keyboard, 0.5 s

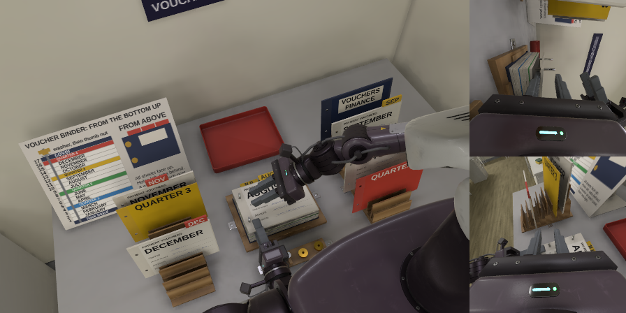R -21 848 467, -84 51 -17, -13 12 98, 25. L -23 950 430, -33 0 94, 5 -100 2, 30. Base. Camera 1034, -7 82 57, 100 9 0

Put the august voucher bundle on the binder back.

R> d35 r51 s17 k17 e18 j31 L> d13 r11 s29 e1 j1 x1
